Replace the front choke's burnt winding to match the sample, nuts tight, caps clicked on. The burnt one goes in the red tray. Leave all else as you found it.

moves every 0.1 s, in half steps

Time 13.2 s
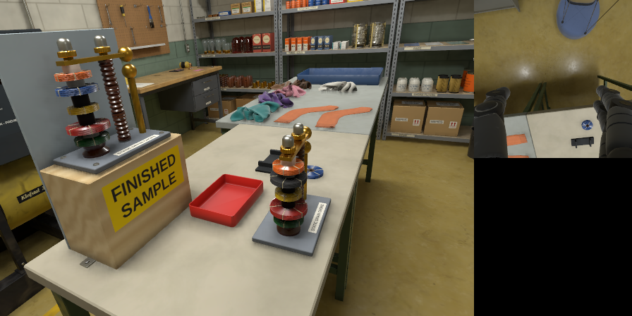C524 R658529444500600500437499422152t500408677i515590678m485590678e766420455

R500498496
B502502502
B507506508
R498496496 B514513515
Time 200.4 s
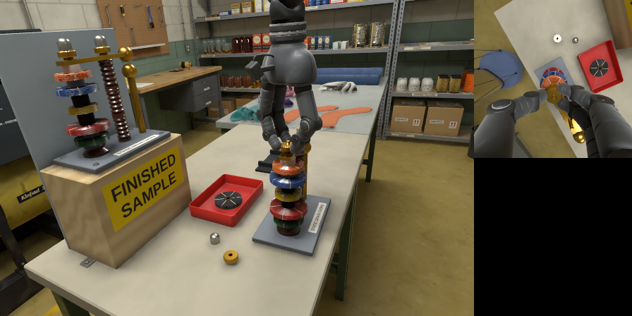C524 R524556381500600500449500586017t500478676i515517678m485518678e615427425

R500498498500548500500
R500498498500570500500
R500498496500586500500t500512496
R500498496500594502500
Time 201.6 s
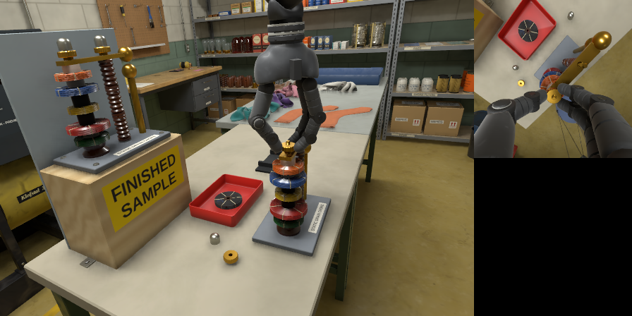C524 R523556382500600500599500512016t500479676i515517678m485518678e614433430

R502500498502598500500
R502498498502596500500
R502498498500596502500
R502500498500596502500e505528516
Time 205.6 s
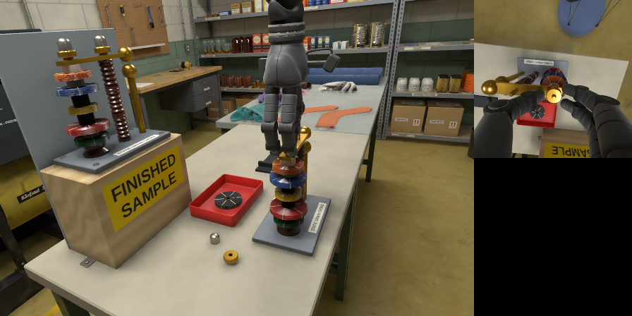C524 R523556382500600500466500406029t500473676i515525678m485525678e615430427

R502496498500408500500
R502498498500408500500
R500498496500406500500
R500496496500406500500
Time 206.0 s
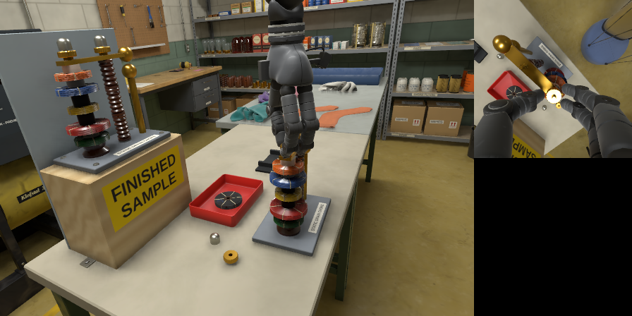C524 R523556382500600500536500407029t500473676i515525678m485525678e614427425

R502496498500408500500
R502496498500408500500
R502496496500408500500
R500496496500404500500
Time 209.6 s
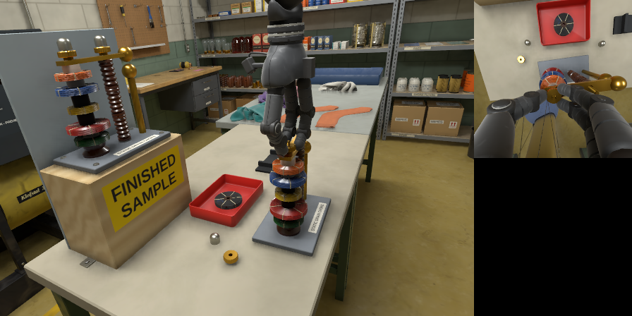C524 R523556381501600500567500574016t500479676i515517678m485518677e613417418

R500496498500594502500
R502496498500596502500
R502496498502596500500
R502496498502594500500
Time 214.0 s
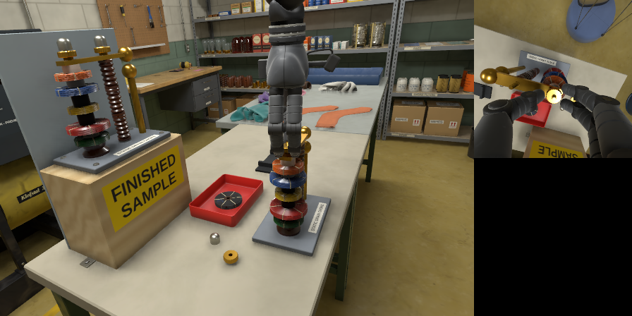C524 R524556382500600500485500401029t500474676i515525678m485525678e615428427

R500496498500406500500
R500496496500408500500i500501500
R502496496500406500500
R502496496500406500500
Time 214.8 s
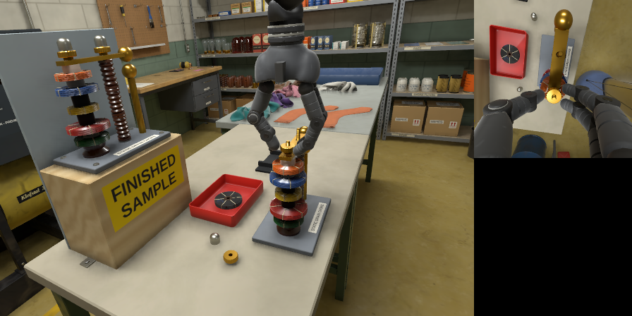C524 R523556382500600500596500471029t500474676i515526678m485525678e614422422

R502496496500404500500
R502496496500402500500
R502496496500402500500
R502496496500402500500
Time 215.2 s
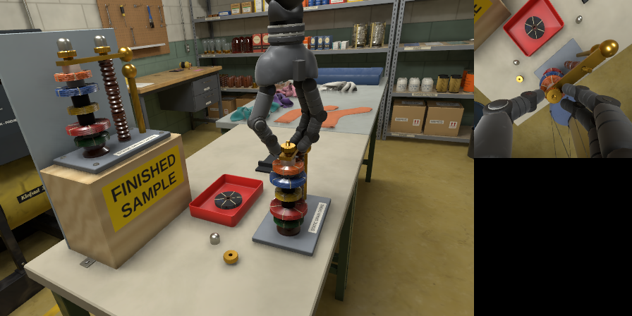C524 R523556381500600500590500543029t500474676i515526678m485525678e613419420

R504496496500404500500
R504496496500402500500
R504496496500402500500
R504498498500406498500
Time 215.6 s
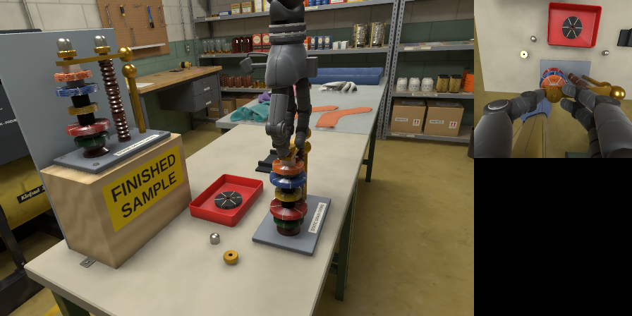C524 R523556381500600500538500592029t500474676i515526678m485525678e613416417

R502498498500406498500
R502496498500406500500
R504496498500406500500
R504496498500412500500
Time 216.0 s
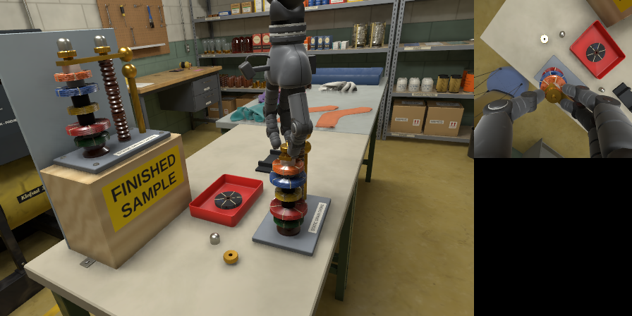C524 R524556381500600500469500595029t500474676i515526678m485525678e613413415

R504498498500424500500
R504498498500448500500
R502496498500476500500
hold
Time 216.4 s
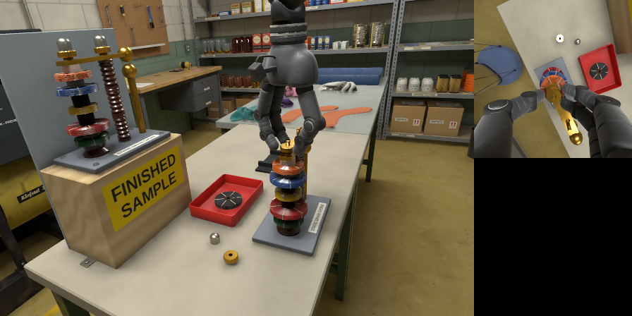C524 R524556381500600500440500580029t500474676i515526678m485525678e613411413

hold
hold
Rt500504500i500496500m500496500
R502498498500502500500
R502498498500504500500i500496500
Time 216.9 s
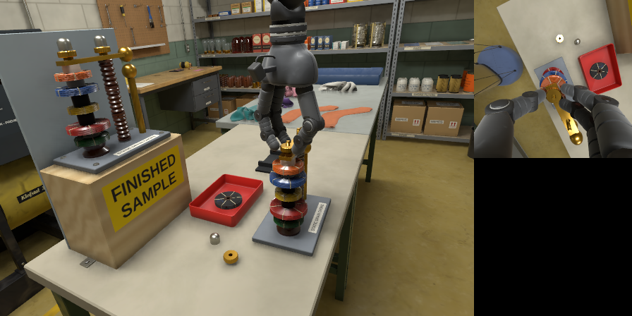C524 R524556381500600500442500581024t500476676i515523678m485522678e613411413

R502498498500506500500t500498500i500496500m500496500
R502498498500514500500i500496500m500496500
R502498496500526500500i500496500m500496500
R502496496500548500500i500496500m500501500
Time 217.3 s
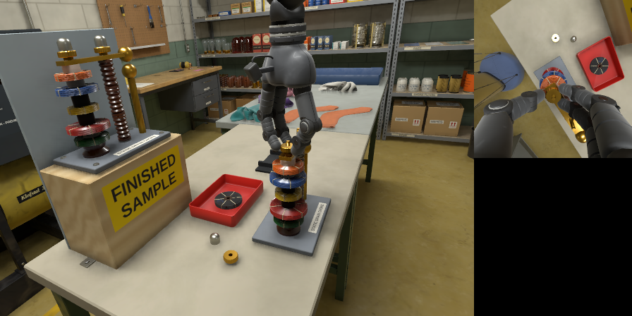C524 R524556381500600500455500589023t500474676i515519678m485520678e613412414

R502496496500570500500t500504499i500498499m500497499
R502498496500586500500t500510497i500495497m500493497
R502498496500592500500t500514495i500491496m500489496
R502498498502596502500
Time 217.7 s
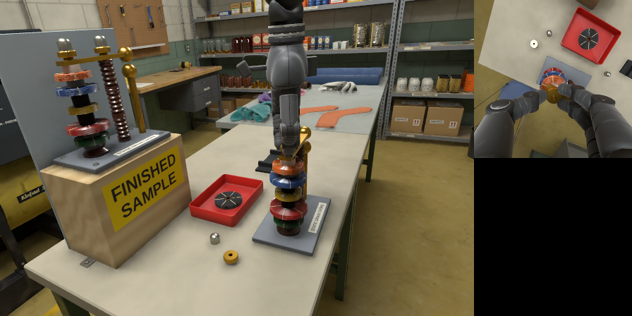C524 R523556381500600500518500598017t500478675i515517677m485518677e613415416

R502496498502596502500i500491497m500489496
R502496498500596500500m500490497
R502496498500596500500
R502496498500596500500t500511496
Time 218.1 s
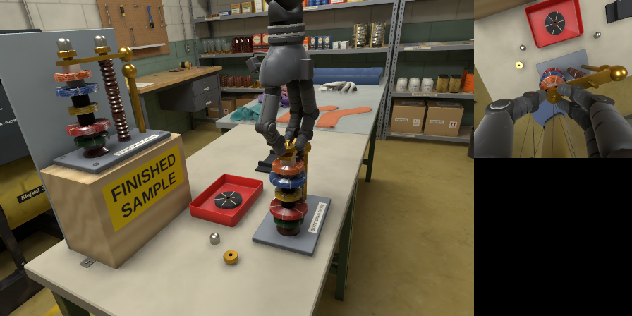C524 R523556381500600500578500562017t500478675i515517677m485518677e613418419

R502496498500596502500
R502496498502596502500
R502496498502594500500
R500496498500596500500
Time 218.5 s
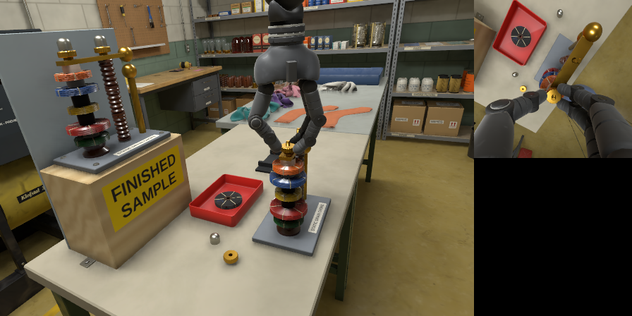C524 R523556382500600500600500494017t500478675i515517677m485518677e613421422

R502496498500596500500
R502496498500594502500
R502496498502596502500
R502496498500596500500
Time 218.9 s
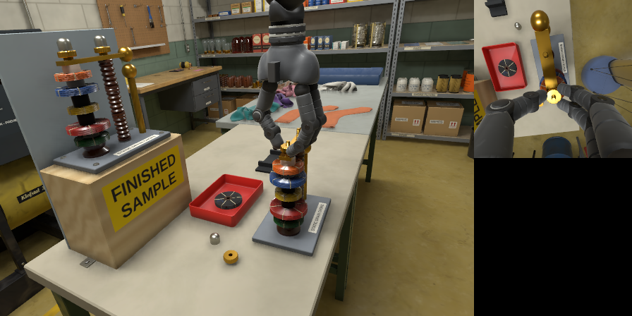C524 R523556382500600500571500430017t500478675i515517677m485518677e614425424

R502496498500596500500
R502496498500596500500
R502496498502596500500
R502496498502596500500
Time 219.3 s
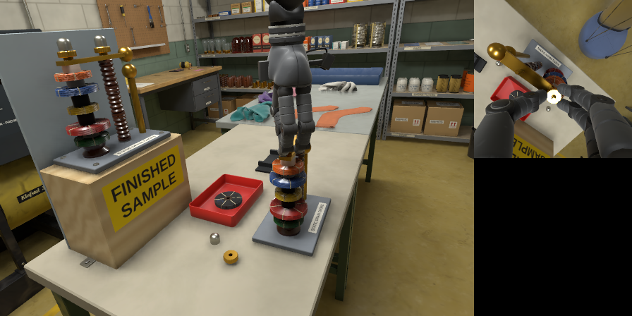C524 R524556382500600500507500400017t500478675i515517677m485518677e614428426

R502496498500594502500
R504496498500596502500
R504496498500596500500
R502496498500594500500
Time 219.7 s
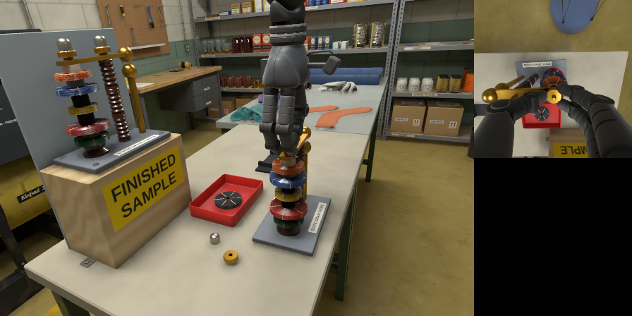C524 R524556382500600500447500415017t500478675i515517677m485518677e615431428

R502496496502596500500
R502496496502598500500
R502496498500596500500
R504496498500596502500
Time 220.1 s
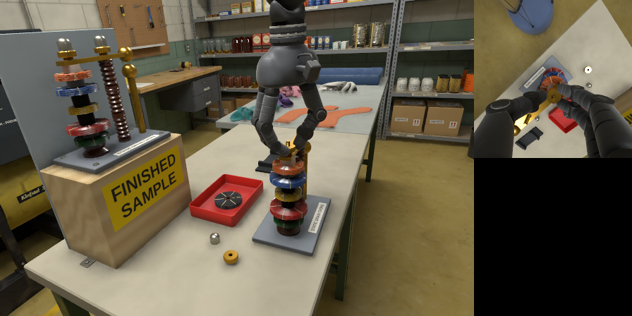C524 R524556382500600500402500481017t500478675i515517677m485518677e615433429

R504496498500596500500
R502496496500592500500
R502496496502580500500
R502496498502562500500
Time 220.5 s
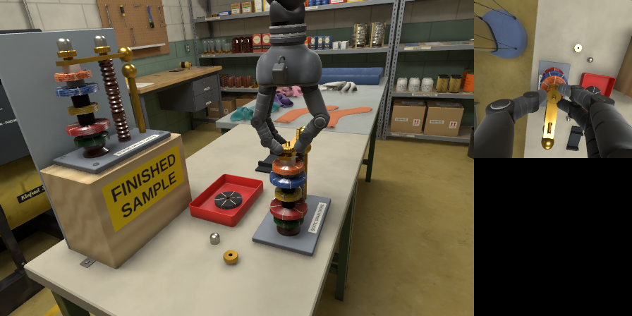C524 R524556381500600500410500544017t500478675i515517677m485518677e614435430

R502496498500534500500
R504496498
Rt500510497
hold
R502496498500500500500t500511496
hold
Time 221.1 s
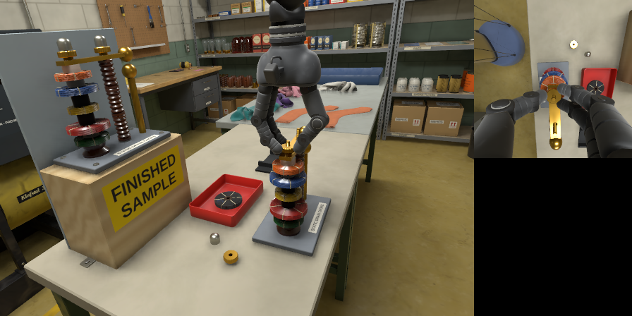C524 R524556381500600500415500552017t500478675i515517677m485518677e615436431

hold
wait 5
R504496498500498500500t500509497i500493498m500491497
R504496498500494500500t500504499i500497499m500496499
R504496498500490500500t500499500i500501500m500501500
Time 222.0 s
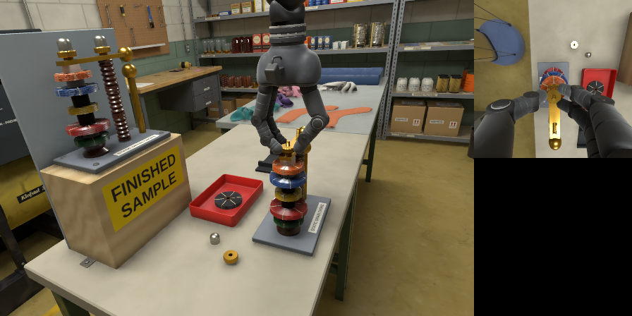C524 R524556381500600500413500550017t500478676i515517677m485518678e615436431

R504496498500484500500t500498500i500502500m500502500
R504496498500462500500t500497500i500503500m500503500
R502496498500438500500t500497500m500503500
R502496498500420500500t500499500
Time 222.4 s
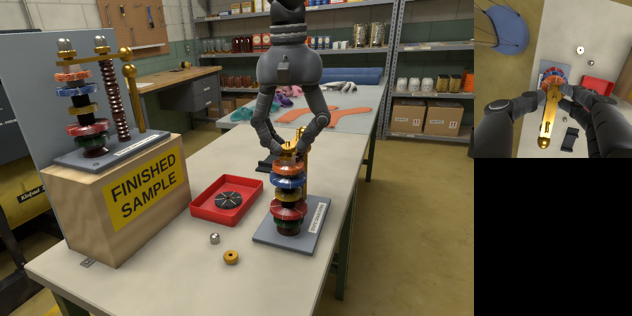C524 R524556382500600500403500524024t500475676i515521678m485521678e615435430

R502496498500410500500t500501500
R502498498500408500500
R502498498500406500500i500499499
R502496498500406500500t500499500i500502500m500502500
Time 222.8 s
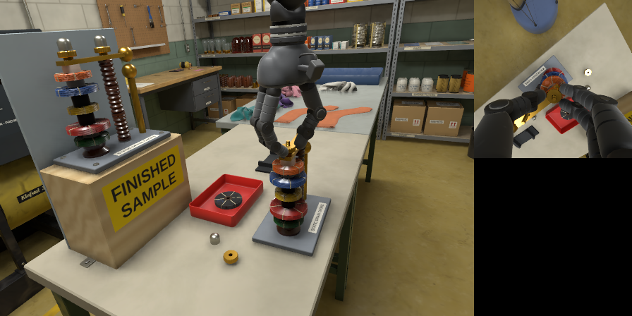C524 R524556382500600500410500457024t500476676i515521677m485522678e615432429

R500496500500406500500i500503500m500503500
R500496498500408500500
R500498498500406500500
R502498498500406500500t500499501i500501501
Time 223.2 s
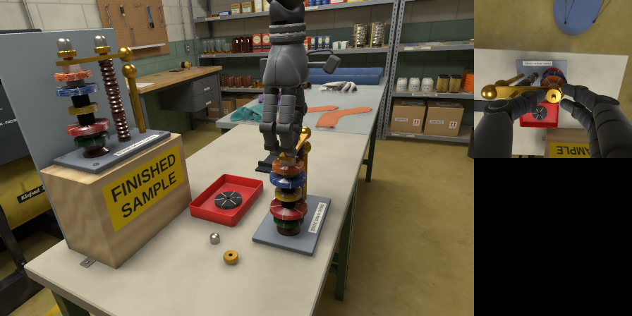C524 R524556382500600500460500408027t500475676i515524677m485525678e615429427

R502496498500408500500i500501501
R500496498500408500500
R500496498502406500500t500499500
R500496496502406500500
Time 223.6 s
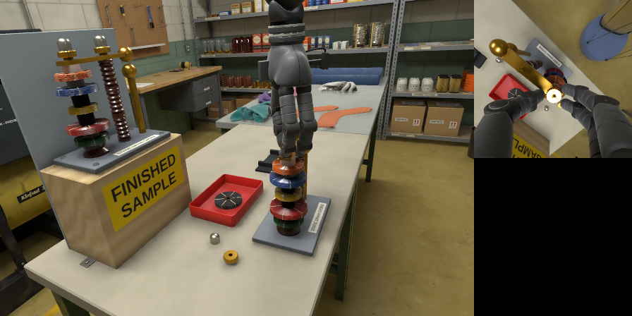C524 R523556382500600500529500404029t500474677i515525678m485525678e614426425

R502496496500406500500
R502498496500404500500
R502498496500406500500
R500496496500404500500
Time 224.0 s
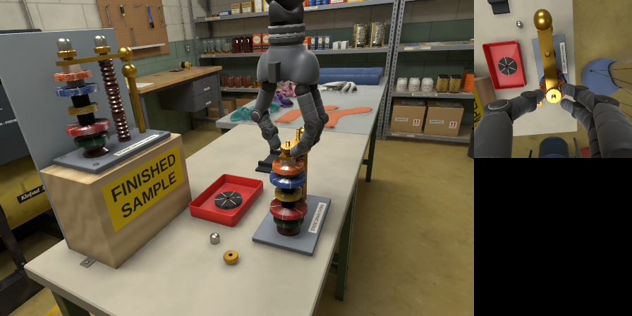C524 R523556382500600500585500447030t500473676i515525678m485525678e614423423

R500496496500402500500
R502496496500402500500
R504496498500402498500
R502496496500402500500
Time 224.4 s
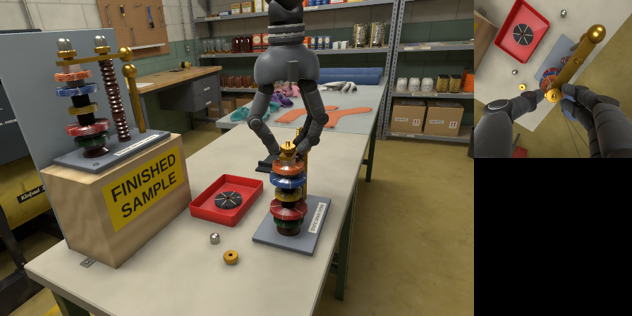C524 R523556381500600500598500518030t500473676i515525678m485525678e613420420

R502498496500402500500
R504498498500402500500
R504496496500404500500
R502496496500402500500
